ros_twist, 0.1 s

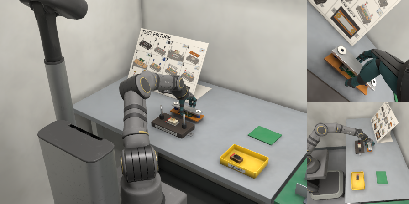R 624 207 36, 0 0 -100, 100 -3 0, 66, tips 13 0 104, 20 78 105, 6 78 105. Base. Camera -611 -636 952, 66 56 -50, 62 -78 -5

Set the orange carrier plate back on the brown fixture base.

twist: {linear: {x: 0.004, y: -0.002, z: -0.029}, angular: {x: 0.00, y: 0.00, z: 0.00}}
gripper: {position: 0.065}
thumb: {thumb_x: 0.000, thumb_y: 0.000, thumb_z: 0.000}
index: {index_x: 0.000, index_y: 0.000, index_z: 0.000}
middle: {middle_x: 0.000, middle_y: 0.000, middle_z: 0.000}
cmd_vel: {linear: {x: 0.000, y: 0.000}, angular: {z: 0.00}}
